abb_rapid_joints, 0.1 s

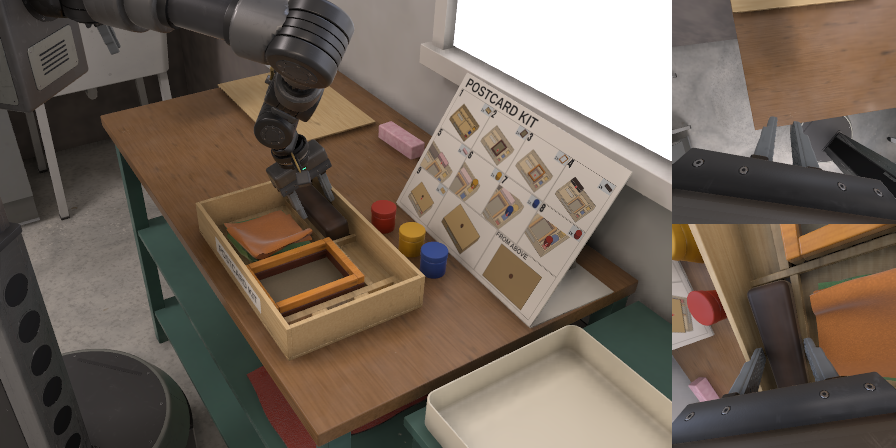R joints 95 103 -145 126 -33 -44 49, 218 -565 53, 23 -25 -94, -67 66 -33, 54. L joints 97 12 -106 104 -61 -3 118, 498 15 205, 11 -24 -97, -90 -43 0, 20. Torso joints 818. Base. Camera -880 -931 842, 78 23 -59, 28 -96 0
T_ROB_R: MoveAbsJ [95.1,102.8,-145.1,125.8,-32.7,-44.0,48.8], vmax, fine, tool0;
T_ROB_R: g_MoveTo 54.3;
T_ROB_L: MoveAbsJ [97.2,11.7,-105.7,104.3,-61.1,-3.5,117.5], vmax, fine, tool0;
T_ROB_L: g_MoveTo 20.3;
Set_torso [818.2];
Set_base [0.0,0.0,0.0];

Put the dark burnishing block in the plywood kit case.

T_ROB_R: MoveAbsJ [94.2,104.1,-142.0,127.6,-36.1,-44.2,50.2], vmax, fine, tool0;
T_ROB_R: g_MoveTo 53.6;
T_ROB_L: MoveAbsJ [97.2,11.7,-105.7,104.5,-61.1,-3.5,117.6], vmax, fine, tool0;
